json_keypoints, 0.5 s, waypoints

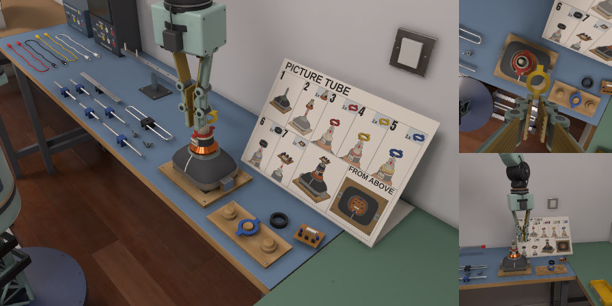R 591 270 236, 3 -1 -100, 99 -11 3, 11. Base. Camera 1012 -377 710, -37 71 -60, 88 47 1
{"arm": {"points": [588.1, 270.9, 356.0, 575.9, 271.8, 235.6, 606.5, 268.4, 236.4]}, "base": [0.0, 0.0, 0.000]}

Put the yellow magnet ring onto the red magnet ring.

{"arm": {"points": [543.7, 312.3, 353.0, 531.0, 316.7, 232.9, 556.9, 307.2, 233.0]}}
